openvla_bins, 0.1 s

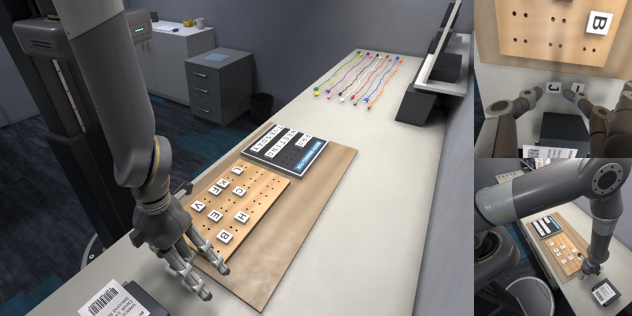R -149 223 598, 2 79 61, 85 31 -42, 37, tips 0 -32 176, 30 125 157, 0 29 178, -30 122 160. Camera 1373, -2 -80 -60

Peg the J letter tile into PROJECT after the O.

127 129 129 128 128 128 63 128 128 128 128 128 128 128 128 128 128 128 128
